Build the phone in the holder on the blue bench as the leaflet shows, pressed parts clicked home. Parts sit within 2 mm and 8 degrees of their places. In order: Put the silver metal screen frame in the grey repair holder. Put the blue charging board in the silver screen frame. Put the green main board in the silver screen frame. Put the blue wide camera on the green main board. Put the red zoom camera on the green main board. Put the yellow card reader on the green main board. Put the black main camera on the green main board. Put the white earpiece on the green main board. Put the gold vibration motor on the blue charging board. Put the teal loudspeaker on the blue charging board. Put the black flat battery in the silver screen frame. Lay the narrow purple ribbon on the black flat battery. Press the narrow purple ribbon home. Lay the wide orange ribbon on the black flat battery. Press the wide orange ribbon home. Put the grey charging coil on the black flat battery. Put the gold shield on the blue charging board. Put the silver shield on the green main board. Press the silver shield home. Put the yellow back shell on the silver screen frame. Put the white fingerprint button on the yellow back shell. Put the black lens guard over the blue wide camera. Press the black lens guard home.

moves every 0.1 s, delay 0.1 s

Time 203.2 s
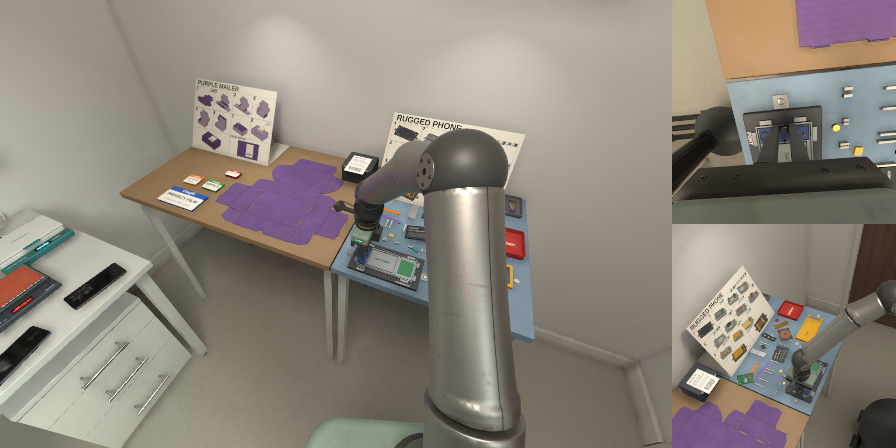C544 R522668389499600502540499592014e539549323

R500499500
R500494499
R500489499
R501486499
R503487513500506501504
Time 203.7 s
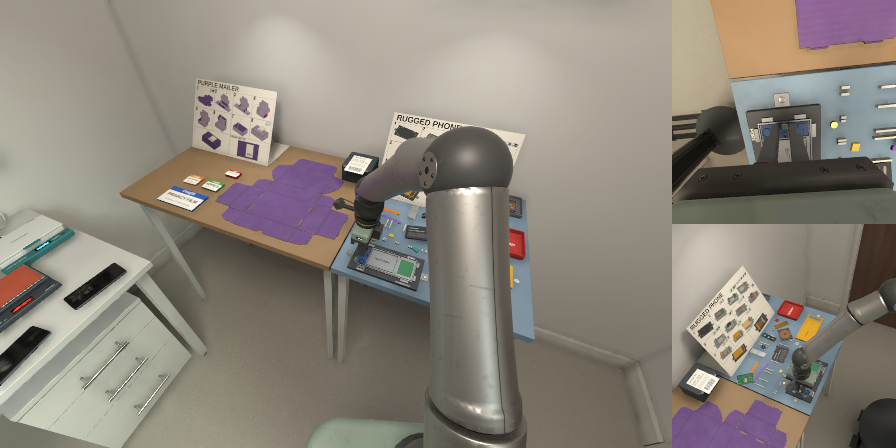C544 R522664389499600502540499592014e539546321

R506489537501517503500
R509493553502523505505
R510496556502524506500
R510497555502524505505
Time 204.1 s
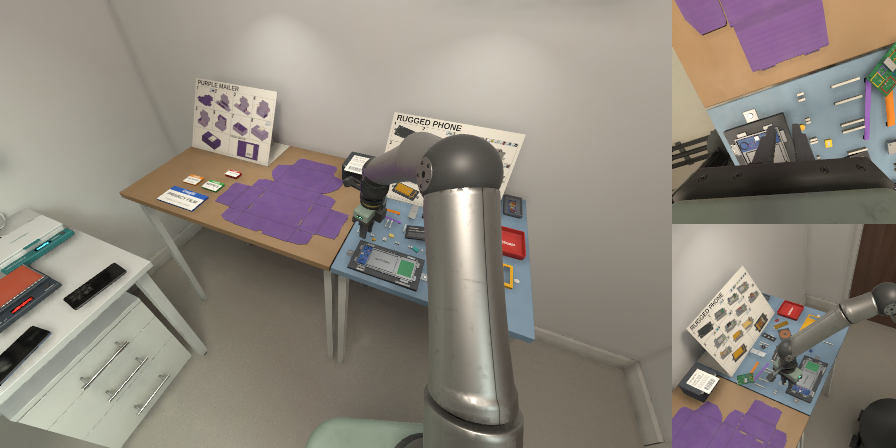C544 R525660409493600505566501575023e541555329

R510498553503524504500
R508499550504522504504
R508499547504520503500
R508500544504519503500
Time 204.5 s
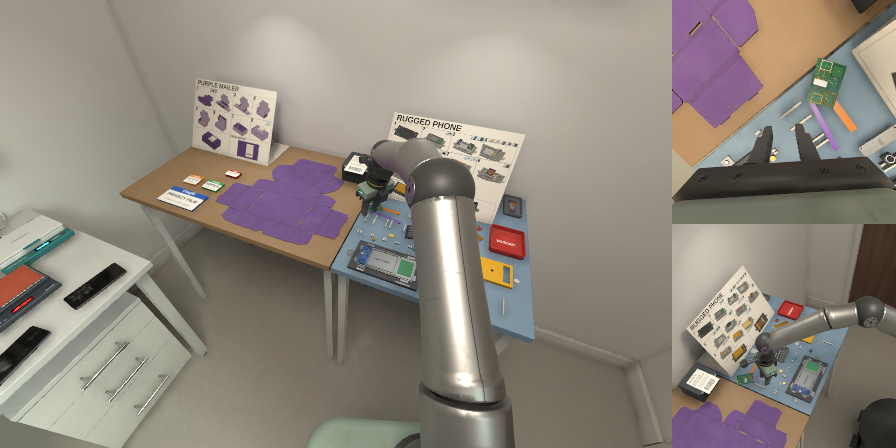C544 R529659432490599512588503548032e540571340

R508501540504518503500
R507501536503515502500
R506502531503513501500
R504503522502510501500
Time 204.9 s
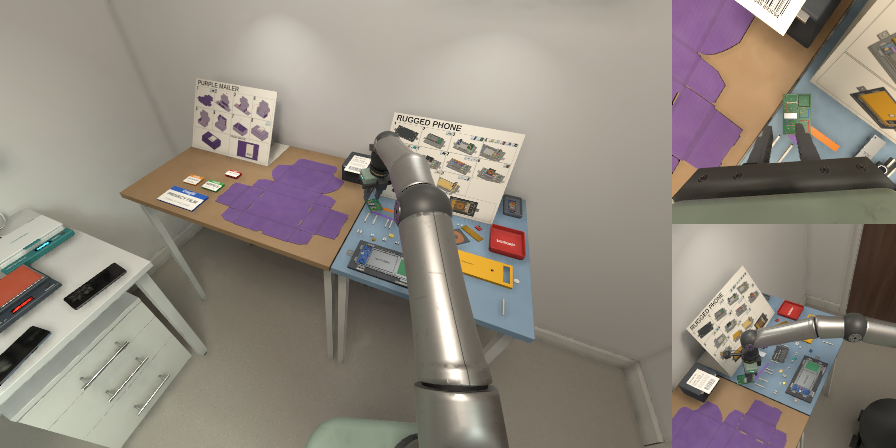C544 R532660446491598517596504528032e540585346

hold
hold
hold
R500500501501500500500
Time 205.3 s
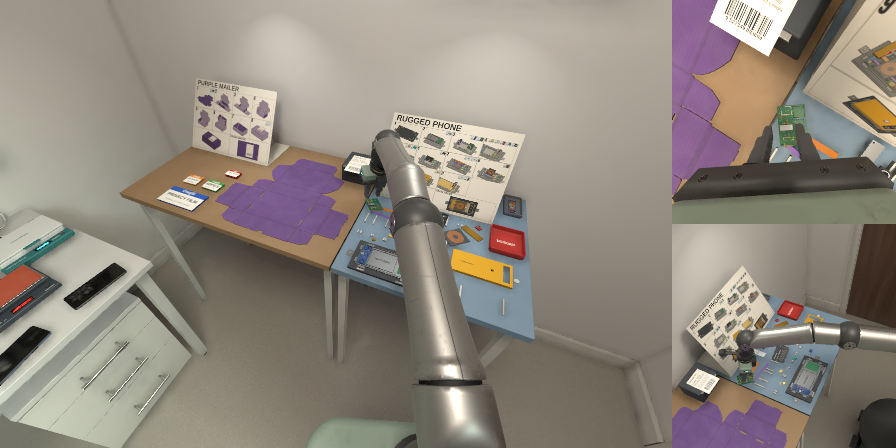C544 R532660450491598519597505522032e540596348

hold
hold
R502511499
R502521499501500501500
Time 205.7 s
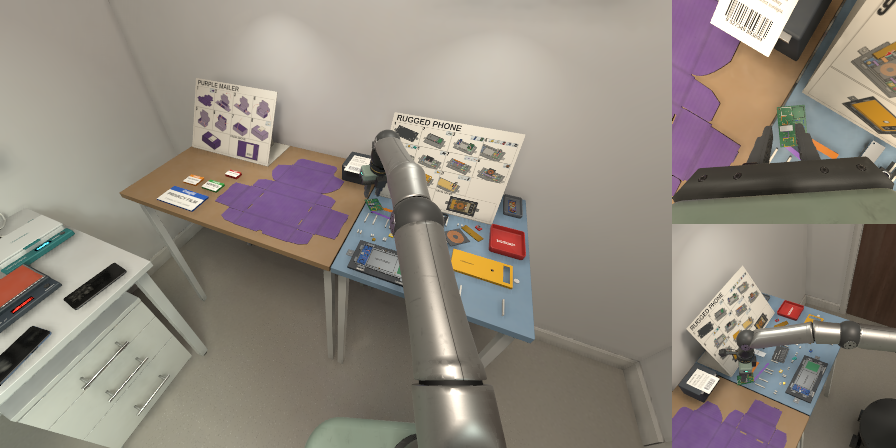C544 R533661450491598520597505522032e540595348

R501520500
R500514502500500500500
R499510502
R499506501
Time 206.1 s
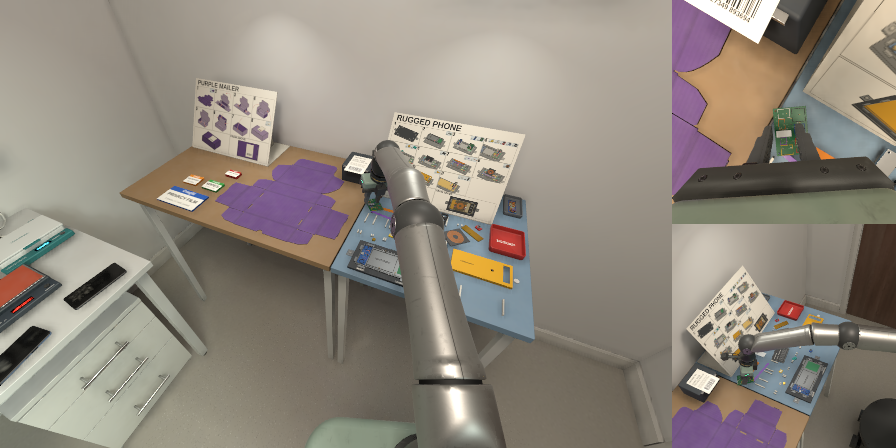C544 R533669450490597520597505522032e540597349

R500502500
hold
hold
hold
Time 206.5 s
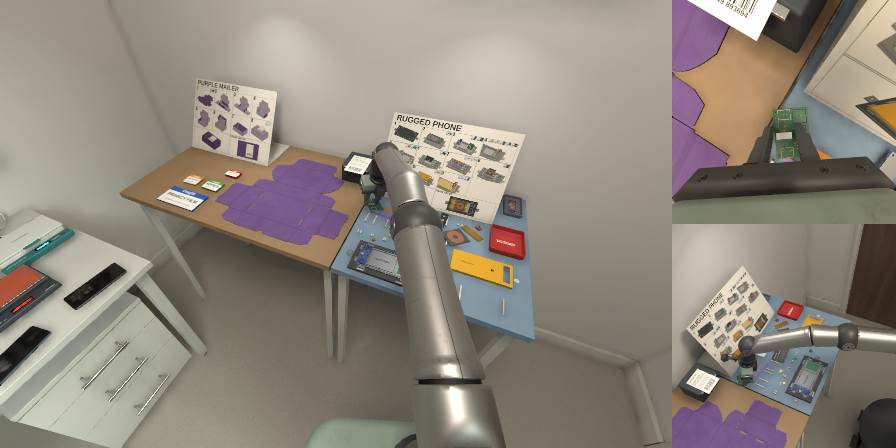C544 R533670450490597520597505522032e540598349

hold
hold
hold
hold
R500501500500500500481
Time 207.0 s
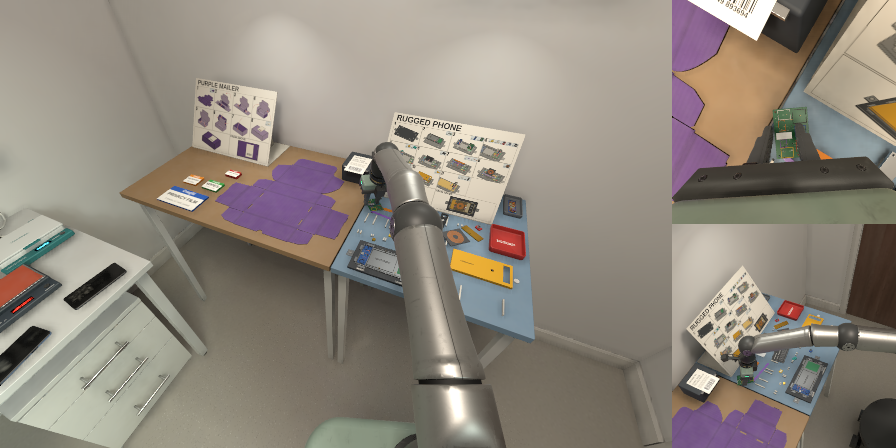C544 R533670450490597520597505522032e540598349

hold
hold
hold
R500499500
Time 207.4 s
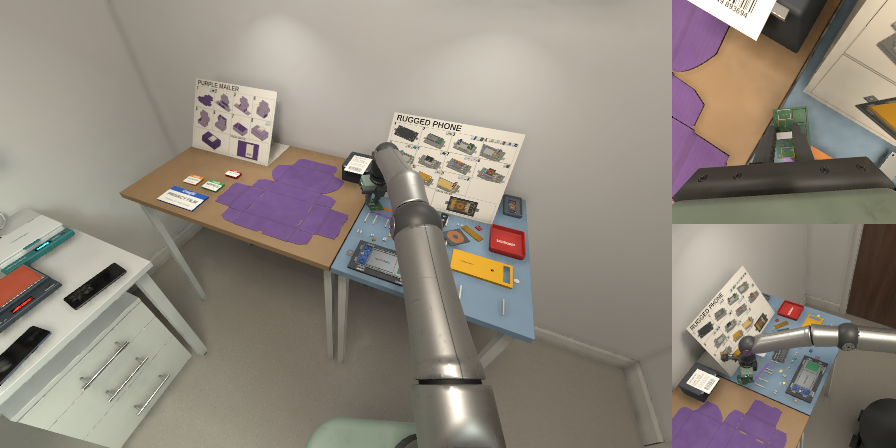C544 R533670450490597521597505522022e540598349

R500496500
R500492500
R500488500
R500486500
